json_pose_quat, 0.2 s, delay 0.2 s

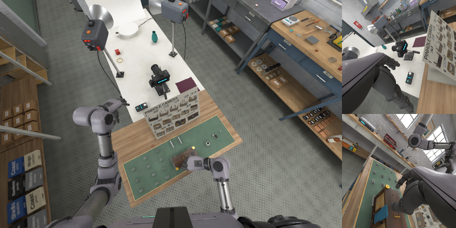R 172 -98 154, 8 33 -94, -2 94 33, 23, tips 15 20 125, 23 73 125, 5 44 74, -11 40 66, -27 38 59. L 480 270 319, 0 0 -100, -94 34 0, 96, tips 15 12 123, 26 -105 124, 5 -106 125, -16 -106 122, -40 -102 103. Base. Head -3 69. Camera 216 -3 939, 36 -2 -93, -5 -100 0
{"right": {"position": [0.172, -0.098, 0.154], "rotation": [0.039, -0.003, 0.985, 0.167], "gripper": 0.023, "thumb": [0.015, 0.020, 0.125], "index": [0.023, 0.073, 0.125], "middle": [0.005, 0.044, 0.074], "ring": [-0.011, 0.040, 0.066], "little": [-0.027, 0.038, 0.059]}, "left": {"position": [0.480, 0.270, 0.319], "rotation": [0.002, -0.574, 0.819, -0.001], "gripper": 0.096, "thumb": [0.015, 0.012, 0.123], "index": [0.026, -0.105, 0.124], "middle": [0.005, -0.106, 0.125], "ring": [-0.016, -0.106, 0.122], "little": [-0.040, -0.102, 0.103]}, "base": [0.000, 0.000, 0.000], "head": [-0.050, 1.200]}

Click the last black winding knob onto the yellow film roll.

{"right": {"position": [0.212, -0.157, 0.153], "rotation": [-0.023, 0.123, 0.978, 0.168]}}
